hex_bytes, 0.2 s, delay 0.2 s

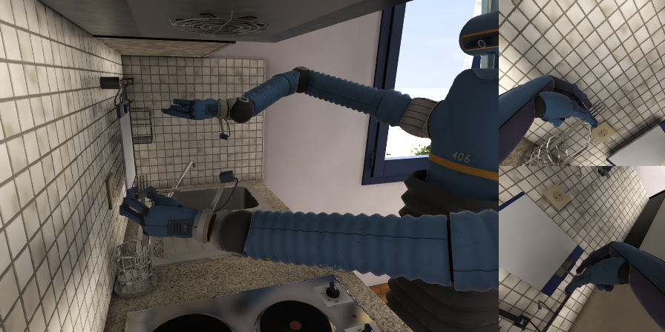R -256 97 976, -97 -5 24, -24 -6 -97, 16, tips 17 19 144, 15 66 142, 6 34 81, -9 31 71. L -222 236 599, -65 -12 75, 75 2 66, 21, tips 16 -22 145, 24 -58 142, 7 -58 142, -9 -36 57. Camera 1402, 0 28 96, 100 -1 0

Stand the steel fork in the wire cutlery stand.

7FB7FC7FF801800800DDF8008008008008008008008008008008008007C47F6895800813803F32800800800800800800800800800800800800
